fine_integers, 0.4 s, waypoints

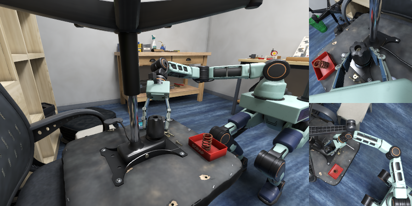R 705 -43 628, 41 60 -69, 84 -54 2, 67. Base. Camera 943 390 886, -45 -83 -33, -88 47 0
70540,-4314,62776,-22718,-12439,-9922,6689,0,0,0

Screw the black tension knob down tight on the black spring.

70458,-4043,62576,-26057,-7511,-11315,5772,-12,6,0
